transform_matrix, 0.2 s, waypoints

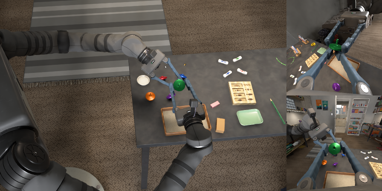R 626 -117 248, 30 95 -9, 94 -28 19, 43. L 640 -104 220, 39 -86 -33, -86 -22 -46, 7. Camera 154 -674 1235, 28 49 -83, 88 -48 1
right matrix: -0.157 0.942 0.296 0.626 0.137 -0.276 0.951 -0.117 0.978 0.190 -0.086 0.248; gripper: 0.043
left matrix: -0.322 -0.862 0.392 0.640 -0.462 -0.218 -0.860 -0.104 0.826 -0.458 -0.328 0.220; gripper: 0.007

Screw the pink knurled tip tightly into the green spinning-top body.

right matrix: -0.209 0.909 0.361 0.639 0.129 -0.341 0.931 -0.122 0.969 0.241 -0.047 0.243; gripper: 0.033
left matrix: -0.407 -0.753 0.517 0.657 -0.466 -0.316 -0.827 -0.110 0.786 -0.577 -0.223 0.216; gripper: 0.008
